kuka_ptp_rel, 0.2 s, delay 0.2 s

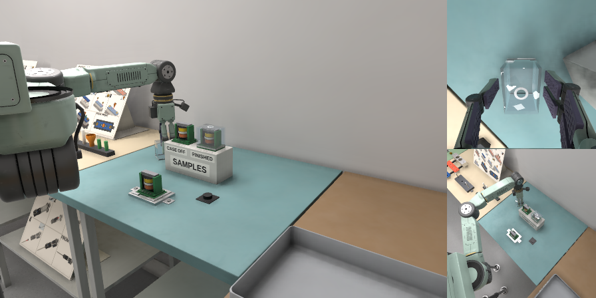R joints -85 100 91 76 81 92 19, 639 442 43, 0 0 -100, -18 -98 0, 70. Torso joints 615. Base. Camera 193 -566 397, 53 78 -32, 83 -56 0

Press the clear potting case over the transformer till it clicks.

GRIP(24.7)
